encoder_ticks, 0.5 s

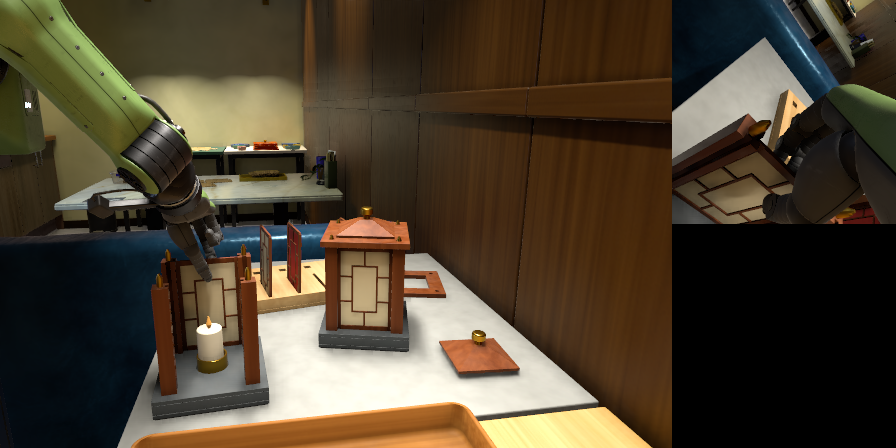R joints -46 115 107 29 39, 421 -312 162, 30 6 -95, 4 100 8, 23, tips 15 28 124, 24 66 125, 6 66 125, -10 40 66. Torso joints 719. Base. Camera 428 -1021 402, 26 93 -25, 96 -27 0
1525,3359,3261,2382,2492,23,15,28,124,24,66,125,6,66,125,-10,40,66,719,0,0,2048

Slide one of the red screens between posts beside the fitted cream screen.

1523,3360,3261,2380,2492,22,15,28,124,24,66,125,6,65,125,-10,40,66,759,0,0,2048
